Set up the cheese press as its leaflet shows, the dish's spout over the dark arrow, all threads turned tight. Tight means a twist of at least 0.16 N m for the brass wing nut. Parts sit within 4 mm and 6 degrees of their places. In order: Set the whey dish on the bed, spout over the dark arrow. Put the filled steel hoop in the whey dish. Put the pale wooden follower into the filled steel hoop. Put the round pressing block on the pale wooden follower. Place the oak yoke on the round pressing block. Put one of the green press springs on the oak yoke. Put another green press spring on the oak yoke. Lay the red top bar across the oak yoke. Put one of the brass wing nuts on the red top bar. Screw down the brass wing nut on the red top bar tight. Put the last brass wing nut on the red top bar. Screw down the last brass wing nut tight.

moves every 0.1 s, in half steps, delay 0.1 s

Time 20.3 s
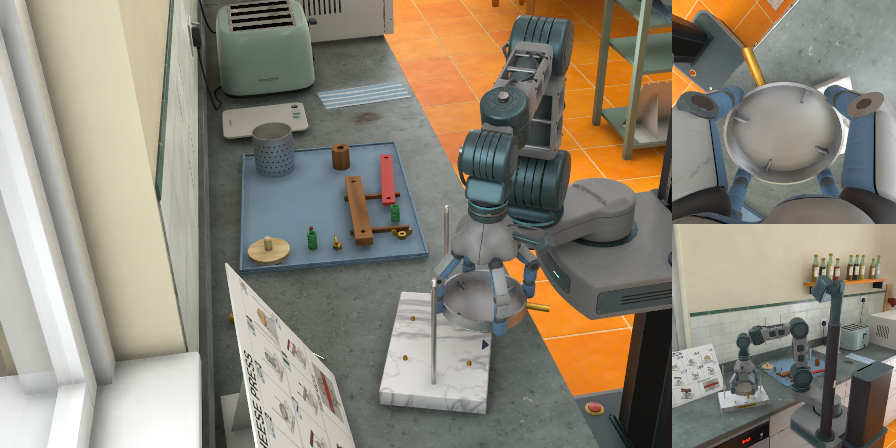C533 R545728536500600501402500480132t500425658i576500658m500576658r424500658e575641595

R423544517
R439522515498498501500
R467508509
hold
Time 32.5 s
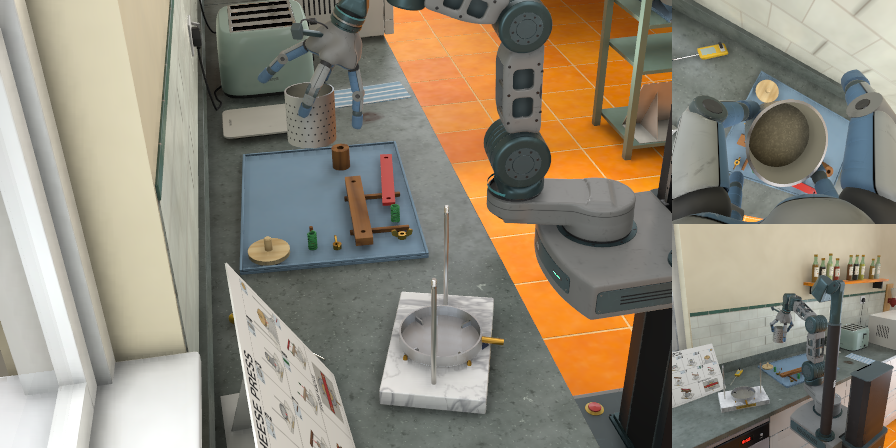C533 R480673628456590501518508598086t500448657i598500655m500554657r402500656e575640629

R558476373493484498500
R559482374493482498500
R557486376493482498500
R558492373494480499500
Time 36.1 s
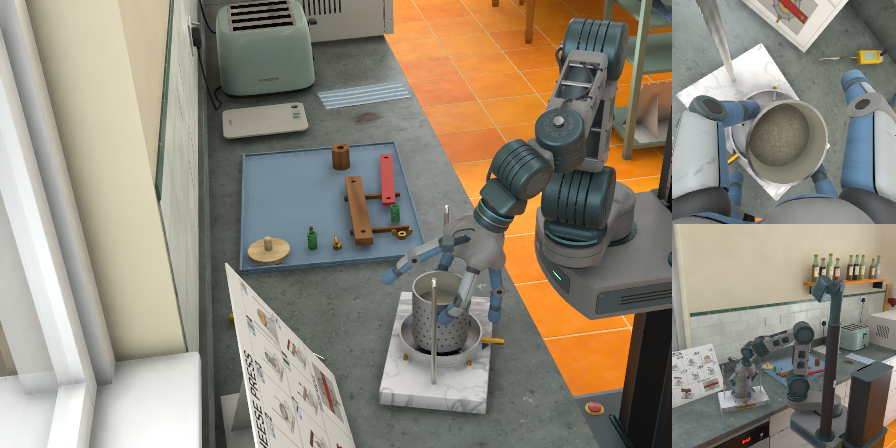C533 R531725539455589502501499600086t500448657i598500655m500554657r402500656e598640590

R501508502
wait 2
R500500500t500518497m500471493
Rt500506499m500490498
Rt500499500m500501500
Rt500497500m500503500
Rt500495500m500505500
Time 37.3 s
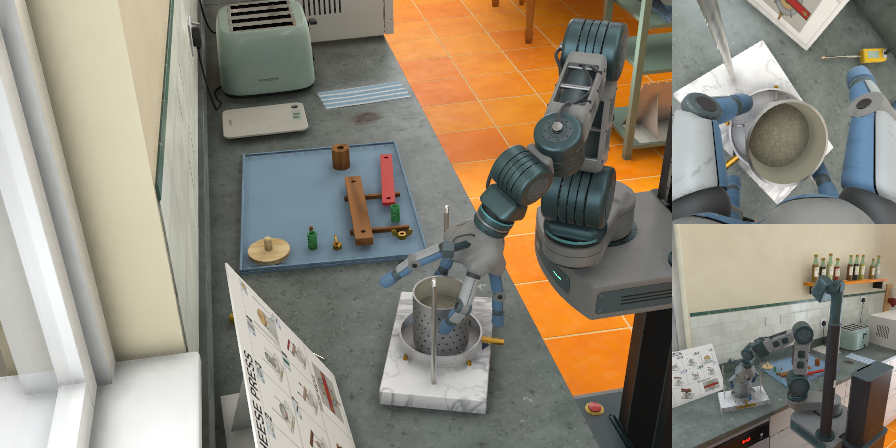C533 R531726539455589502501499600114t500433657i610500649m500566658r389500649e598640590

Ri511500491r490500492
Ri509500493
Rr497500497
hold
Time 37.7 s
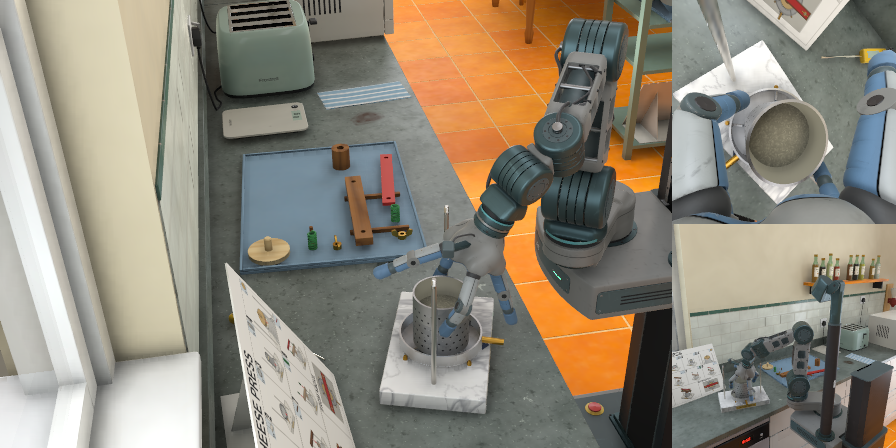C533 R531726539455589502501499600115t500433658i622500640m500567657r377500639e598640590

Ri501500499
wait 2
R510480500
R523456501
R534436499
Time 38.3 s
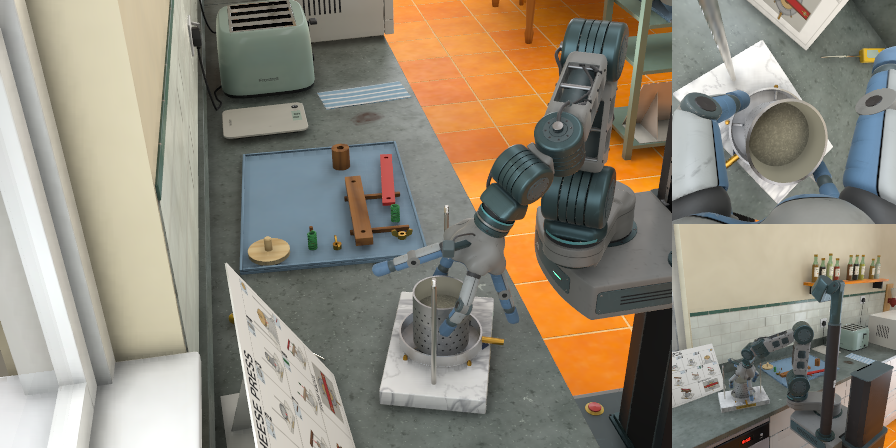C533 R532723539455589502501499600115t500433658i624500638m500567657r376500638e600641592

R536426498
R538422497
R539424499
R533436501
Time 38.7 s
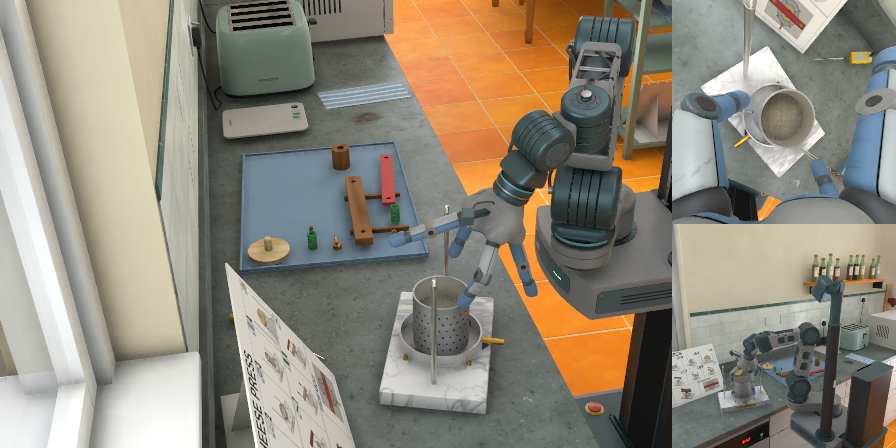C533 R540708538455589501501500600115t500433658i624500638m500567657r376500638e605641595

R524452499
R512474499
hold
hold
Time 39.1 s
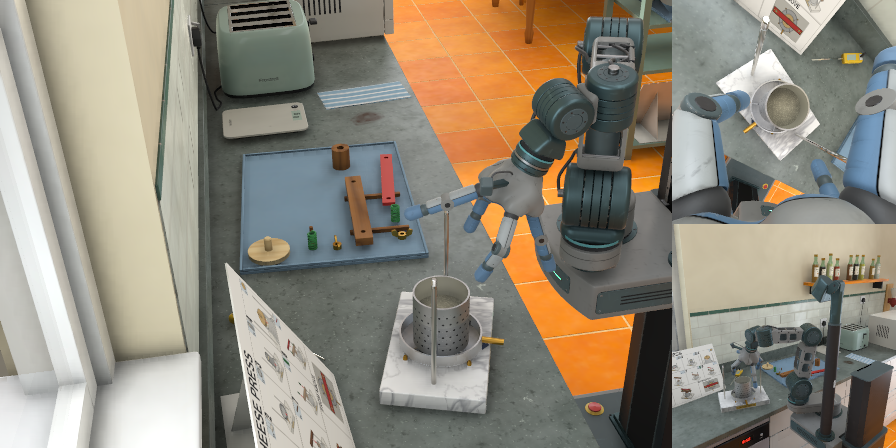C533 R544699538455589501501499600115t500433658i624500638m500567657r376500638e606641593

hold
hold
R503488498501490494500
R501472494500476490500
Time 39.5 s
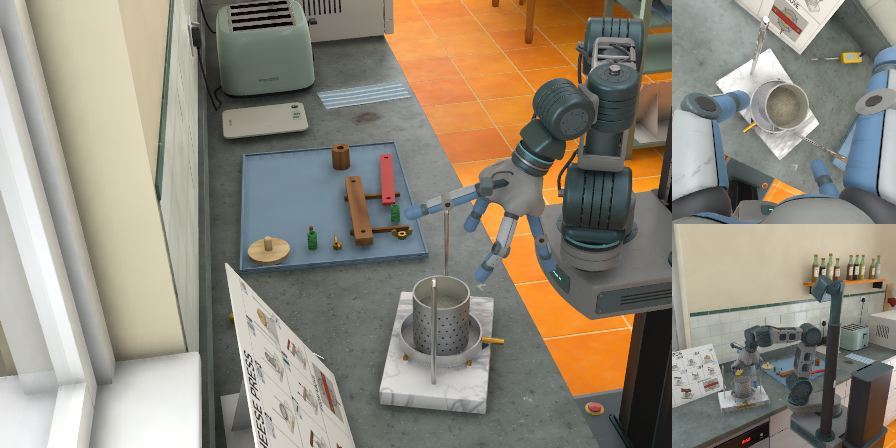C533 R545699538457590501499499600115t500433658i624500638m500567657r376500638e606641593

R473454497500456487500
R444440504500440490500
R416430517498434497500
R405426530495436504500
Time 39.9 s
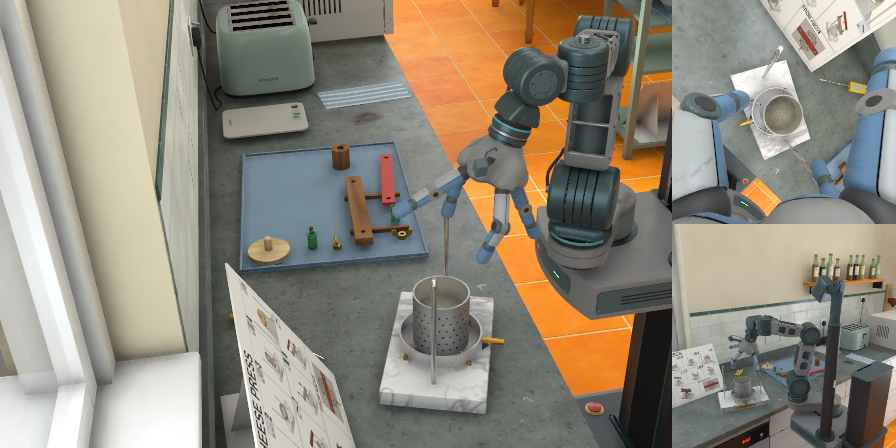C533 R535687538465593485461500592115t500433658i624500638m500567657r376500638e601641598

R404424546491454512500
R406426555487476517500
R411430561484498519500
R413438567485514521500
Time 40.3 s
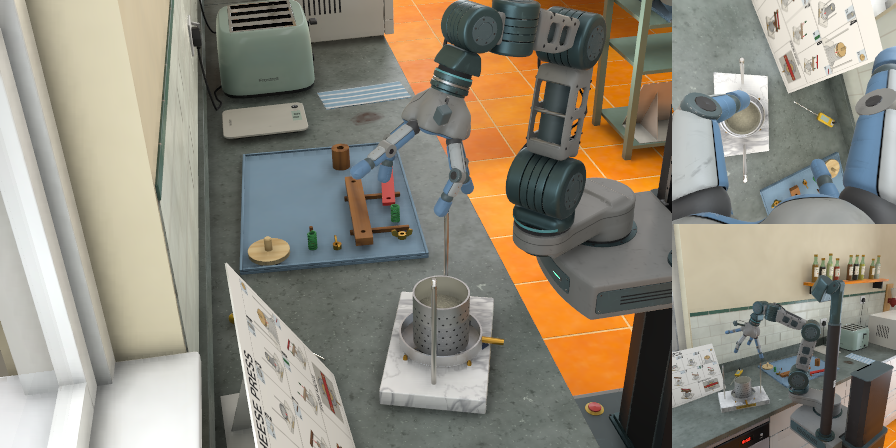C533 R515672548460587472442500582115t500433658i624500638m500567657r376500638e591641610

R415450577487524520500
R420464587490526517500
R425482600494528512500
R432498607497528510500
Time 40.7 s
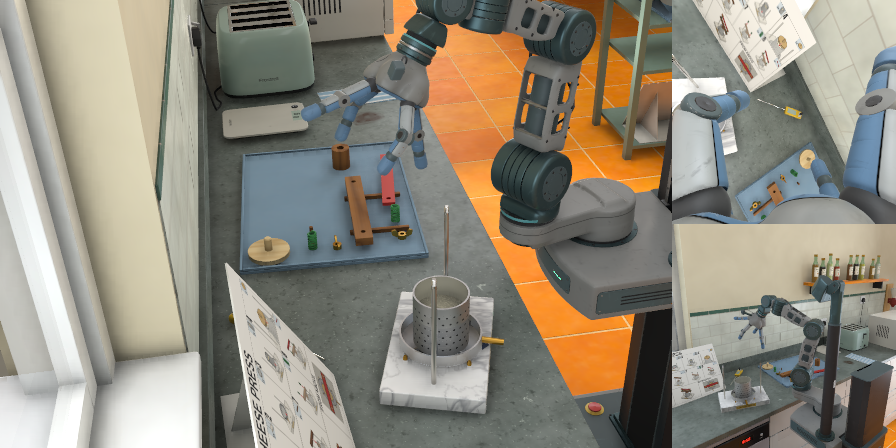C533 R497664567446580474458500591115t500433658i624500638m500567657r376500638e589641616

R448518611500526507500
R464532613501526504500
R482540610501524504500
R495542598500520507500
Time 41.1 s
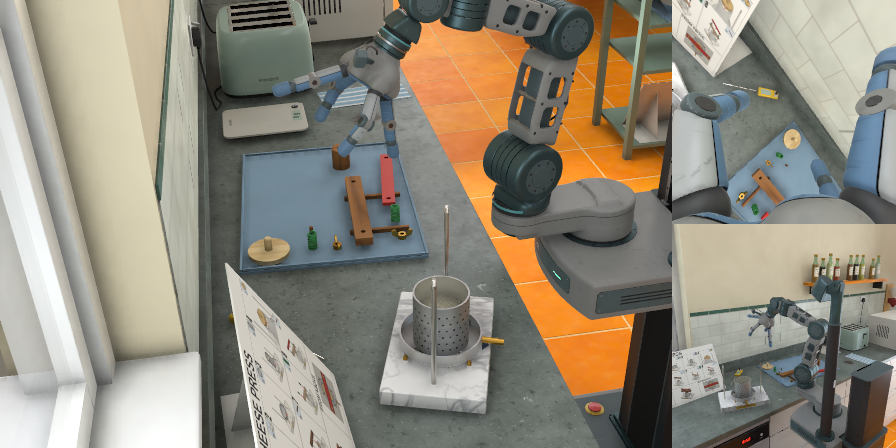C533 R489669590439578485475499597115t500433658i624500638m500567657r376500638e592642624

R504528572500516510500
R506510548500510507500
R505502524
R502500509500502500500
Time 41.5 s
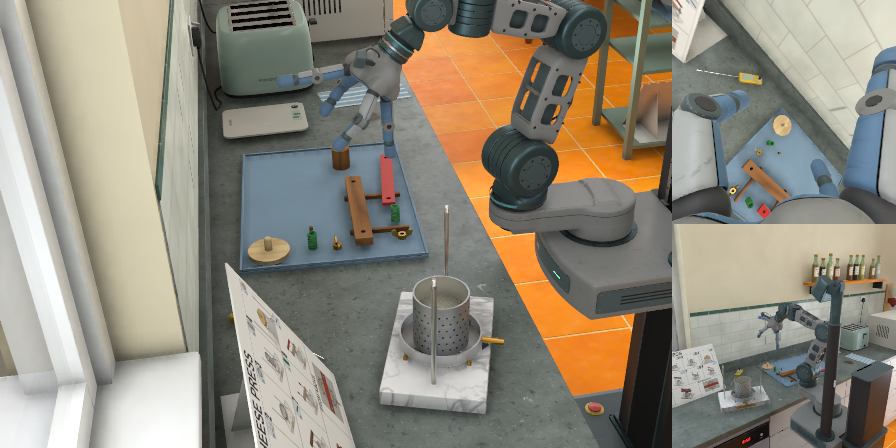C533 R489673602434574490483498598115t500433658i624500638m500567657r376500638e598645628

hold
hold
hold
B499500496
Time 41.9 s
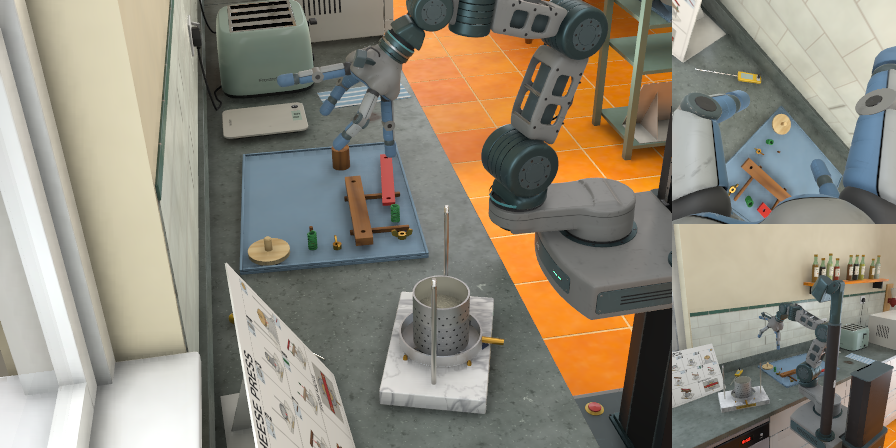C533 R489673602434575490483499599115t500433658i624500638m500567657r376500638e598645628

B495500484
B490500467
R501498504 B485501451
B482501440
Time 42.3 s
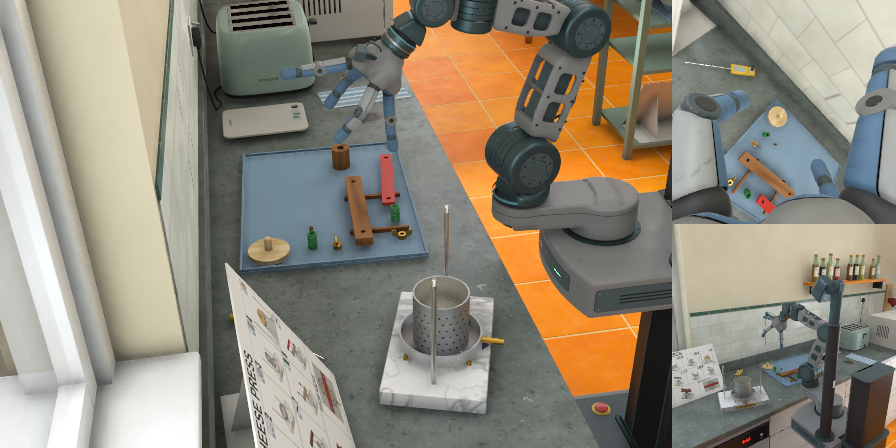C533 R492673615434575496492498600115t500433658i624500638m500567657r376500638e603645631

B480501435
R501500502 B479501434
B480501436
B483501443
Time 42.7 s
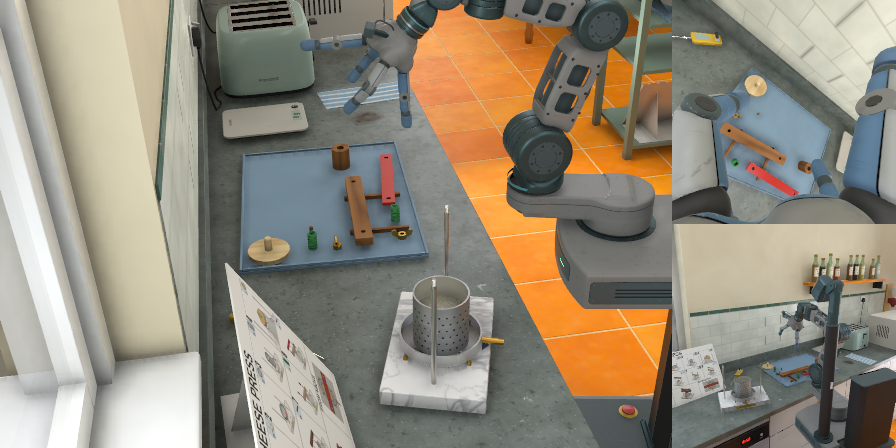C533 R502673645434575509512499599115t500433658i624500638m500567657r376500638e614645638

R499500498 B487501456
B491500472
R499500496 B495500489
B493500508
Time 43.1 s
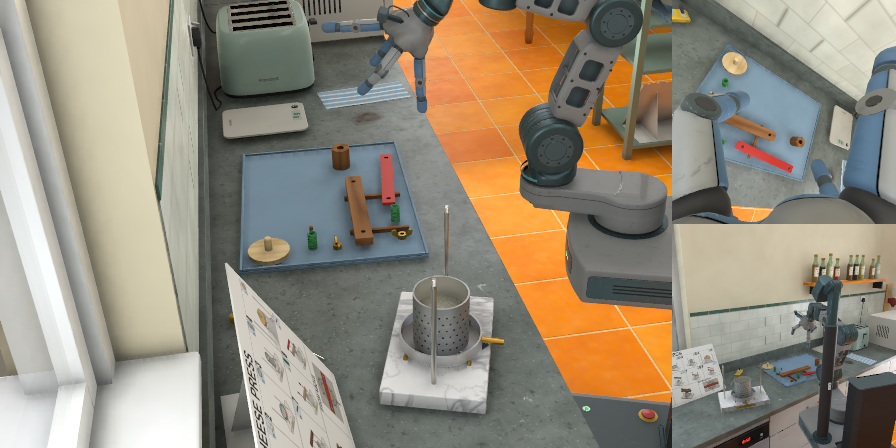C533 R509673657435574515521499598115t500433658i624500638m500567657r376500638e619645640

R498502497 B484500528
R502498496 B473499546
R506496495501500502500 B466498556
R503498498 B466498556
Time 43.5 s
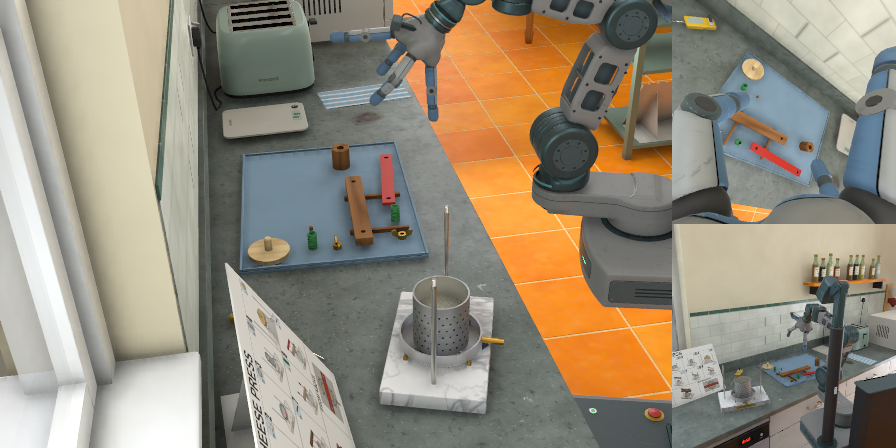C533 R516673637434574507509499600115t500433658i624500638m500567657r376500638e628645634

B471499545
B480500529
B492500512
R495502504
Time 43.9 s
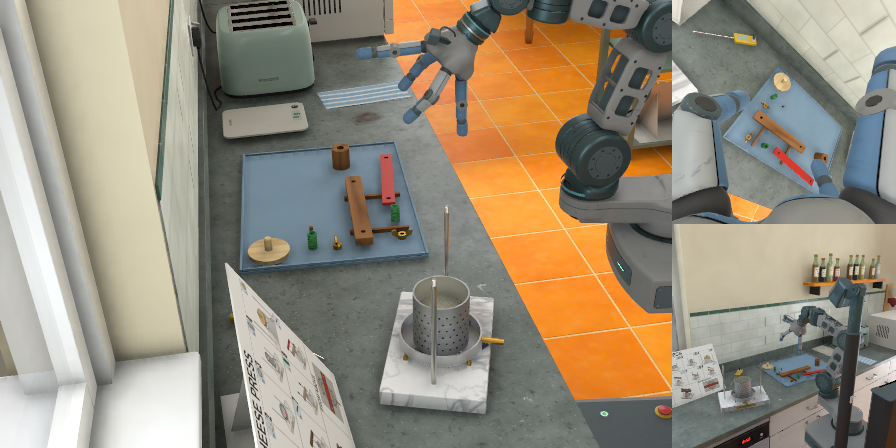C533 R525673622433574501500498600115t500433658i624500638m500567657r376500638e636645630

hold
hold
hold
R500500500
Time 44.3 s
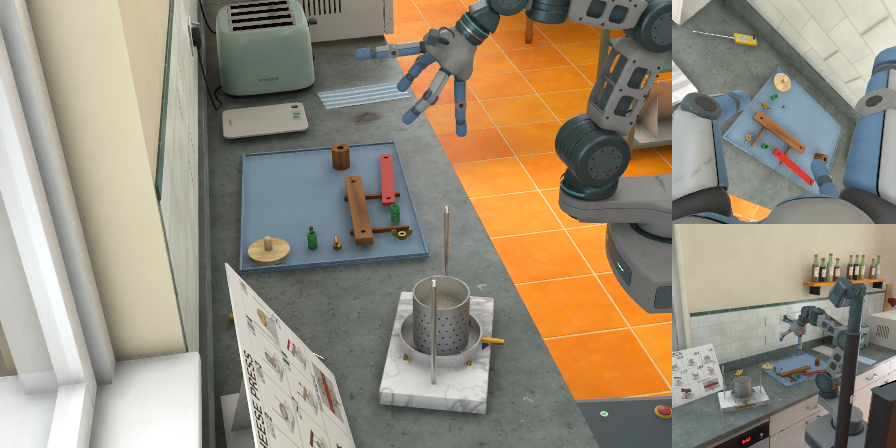C533 R524673623433574501500498600115t500433658i624500638m500567657r376500638e636645631

hold
hold
hold
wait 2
Rt500495501i495500504m500505501r505500504
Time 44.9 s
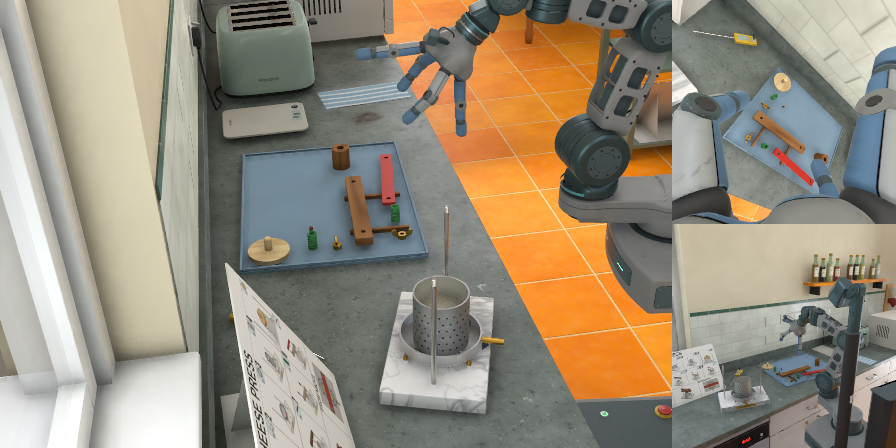C533 R524673623433574501500498600115t500433658i624500638m500567657r376500638e636645631

Rt500486501i486500511m500514502r515500511
Rt500479500i476500516m500522501r524500516
Rt500480499i475500515m500521499r525500515
Rm500514498
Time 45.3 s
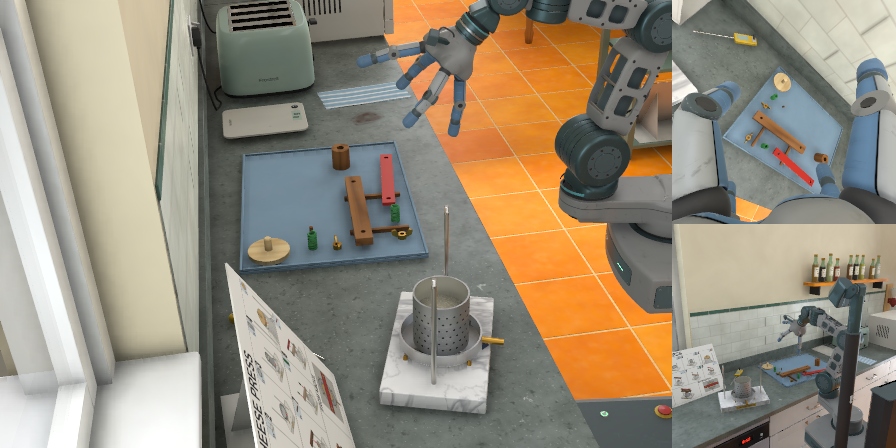C533 R524673623433574501500498600156t500412658i603500653m500587659r397500653e636645631

hold
hold
hold
R477510499499502498500t500507500i492500500m500493500r508500500
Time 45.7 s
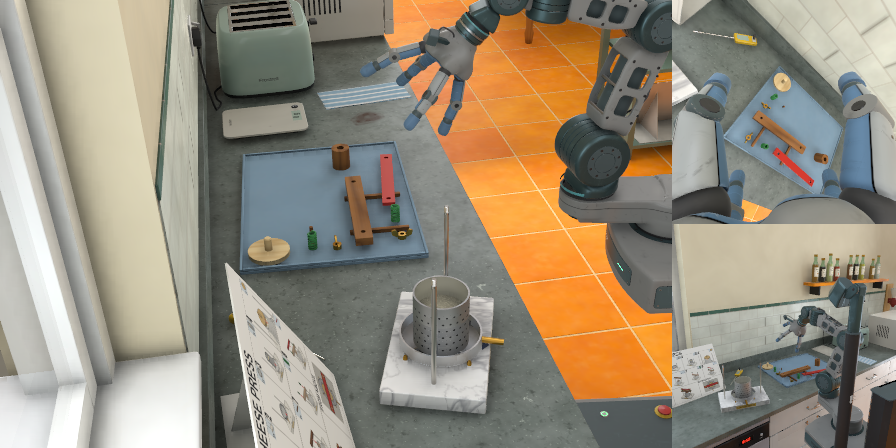C533 R524673623433574501500498600160t500407658i595500657m500593658r406500657e636645631

R453524497497504500500t500512500i487500500m500488500r513500500
R428546494495504504500i488500500m500488500
R415564493495506506500t500510500i489500500m500489500r511500500
R408578493493508508500t500511500i489500500m500489500r511500500
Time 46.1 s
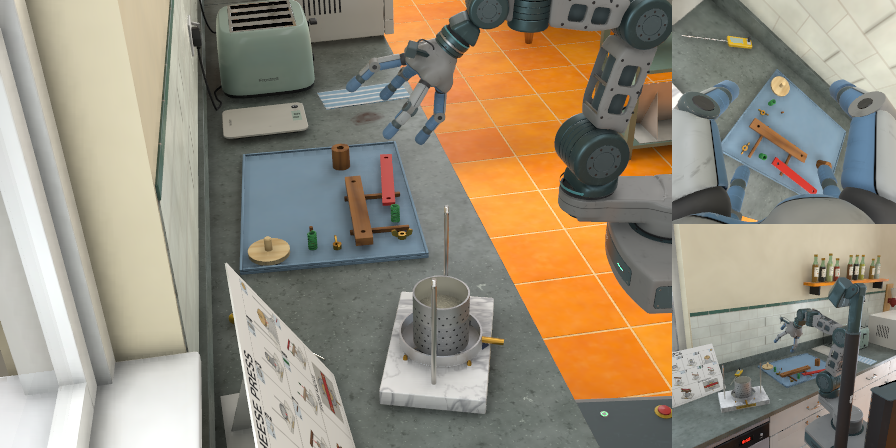C533 R510682622432574501503501600141t500420658i581500658m500580658r419500658e625642630

R404584491492510509500t500511500i489500500m500489500r512500500
R403584490492512506500t500510500i489500500m500489500r511500500
R404582489492514503500t500510500i489500500m500489500r511500500
R404584489491516502500t500511500i489500500m500489500r511500500
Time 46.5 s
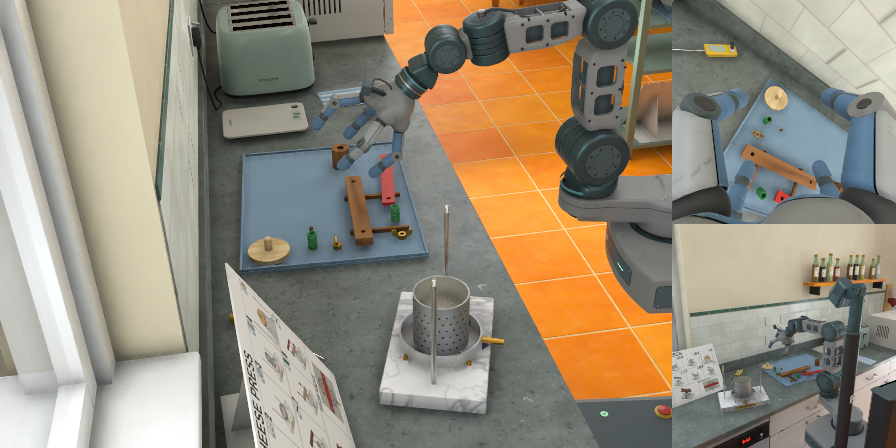C533 R490699620431572503512507599115t500433658i568500658m500567658r432500658e606641626

R406586490493518500500t500511500i489500500m500489500r511500500
R407590492497518500500t500511500i489500500m500489500r511500500
R414594491502514496500t500511500i489500500m500489500r512500500
R434598499511500494500t500512500i488500500m500488500r512500500
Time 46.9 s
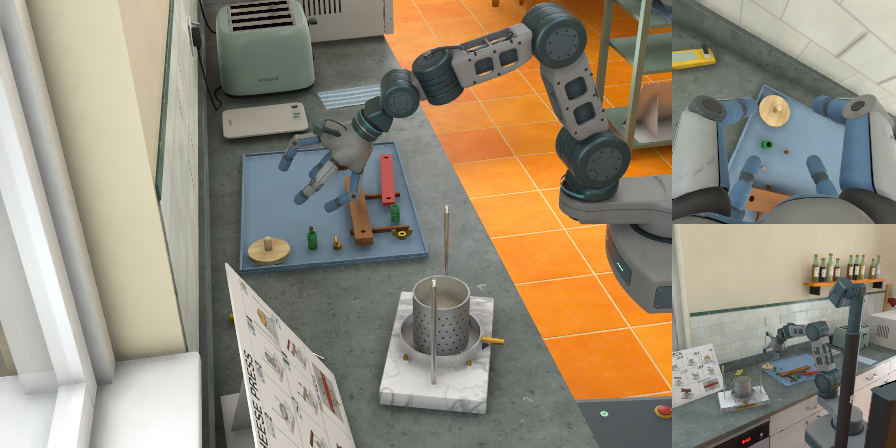C533 R471718619433574510524509597088t500447658i555500658m500554658r445500658e582648619

R452594508516488495500t500513500i488500500m500488500r512500500
R464574509513486498500t500513500i488500500m500487500r512500500
R470550507t500513499i487500499m500487499r513500499
R482524503t500513499i487500499m500487499r513500499
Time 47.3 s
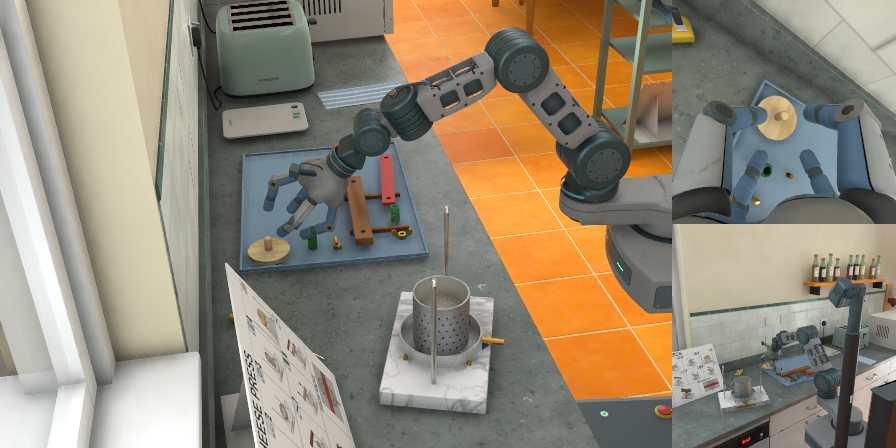C533 R462734620435575512517500598058t500463658i541500658m500540658r459500658e570656618

R494508502501500502500t500506500i487500500m500488500r513500500
Rt500505500i490500500m500495500r505500500
Ri495500500m500495500r504500500
Rt500503499i497500499m500496499r503500499
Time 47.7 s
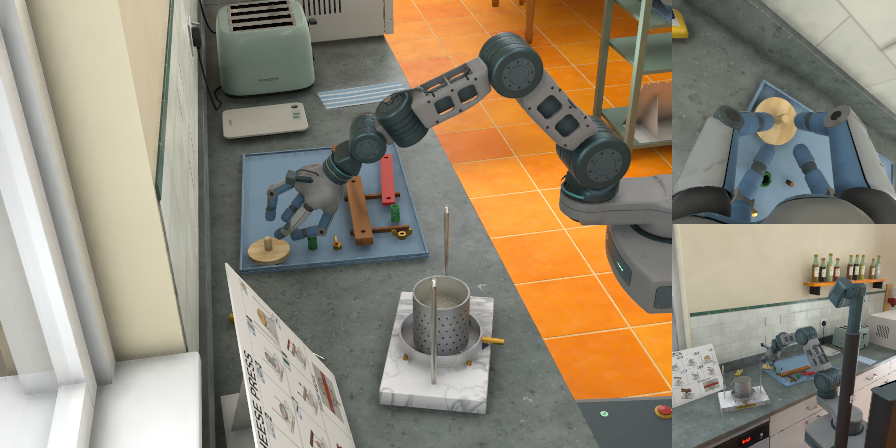C533 R461735620434574512517500598040t500471658i529500657m500530658r469500657e569657618

Rt500504500i510500500m500498500r507500501
Rt500504500i516500504r515500494
Ri516500503r515500493
Ri517500502r515500493
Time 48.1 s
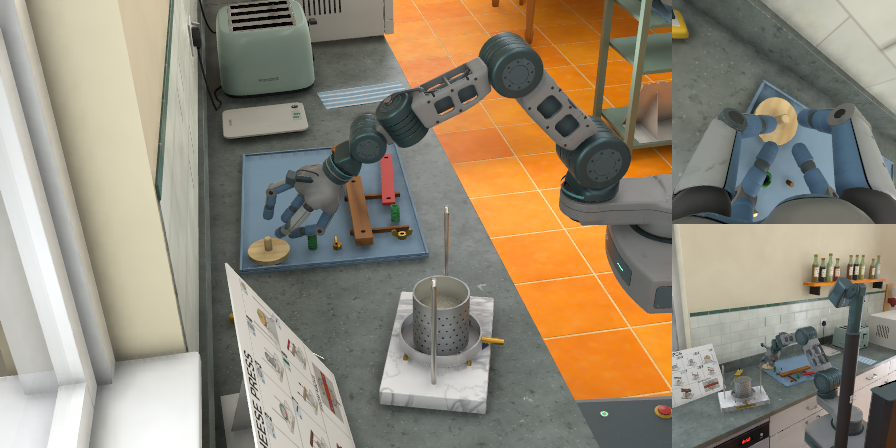C533 R461735620434574512517500598034t500476657i541500660m500528658r482500654e569657618

Ri517500501r514500492
Ri517500501r514500492
Ri517500500r513500491
Ri517500499r513500490
